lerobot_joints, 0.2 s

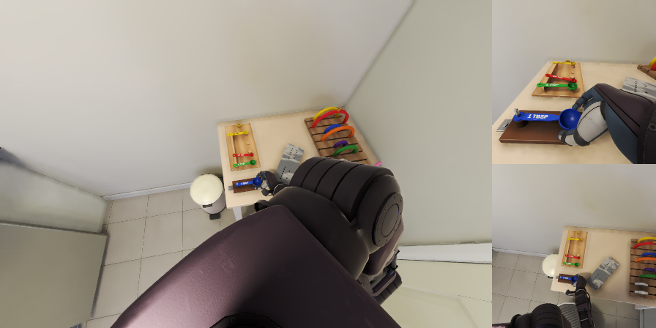R joints -42 11 11 110 8 -18 61, 278 -262 23, 48 39 -79, 66 -75 3, 28, tips 13 11 104, 12 66 106, 5 37 55, -8 35 50, -17 33 47. Torso joints 859. Base. Head -40 62. Camera 98 -44 703, 36 -31 -88, -65 -76 0
{"j1.pos": -41.5, "j2.pos": 10.6, "j3.pos": 11.4, "j4.pos": 109.8, "j5.pos": 7.9, "j6.pos": -18.3, "j7.pos": 60.8, "grip.pos": 35, "thumb_x.pos": 12.9, "thumb_y.pos": 10.9, "thumb_z.pos": 104.5, "index_x.pos": 11.8, "index_y.pos": 65.9, "index_z.pos": 105.7, "middle_x.pos": 5.2, "middle_y.pos": 36.8, "middle_z.pos": 55.5, "ring_x.pos": -8.0, "ring_y.pos": 34.5, "ring_z.pos": 49.6, "little_x.pos": -17.0, "little_y.pos": 32.8, "little_z.pos": 47.1, "t1.pos": 859.0, "forward.pos": 0.0, "left.pos": 0.0, "turn_left.pos": 0.0, "pan.pos": -40.3, "tilt.pos": 61.7}

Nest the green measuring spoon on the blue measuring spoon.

{"j1.pos": -41.5, "j2.pos": 10.6, "j3.pos": 11.4, "j4.pos": 109.8, "j5.pos": 7.9, "j6.pos": -18.3, "j7.pos": 60.9, "grip.pos": 36, "thumb_x.pos": 12.7, "thumb_y.pos": 10.0, "thumb_z.pos": 104.5, "index_x.pos": 11.8, "index_y.pos": 67.8, "index_z.pos": 105.7, "middle_x.pos": 5.2, "middle_y.pos": 36.8, "middle_z.pos": 60.0, "ring_x.pos": -8.0, "ring_y.pos": 34.5, "ring_z.pos": 52.2, "little_x.pos": -17.0, "little_y.pos": 32.8, "little_z.pos": 48.6, "t1.pos": 859.0, "forward.pos": -0.1, "left.pos": 0.0, "turn_left.pos": 0.0, "pan.pos": -40.3, "tilt.pos": 61.7}
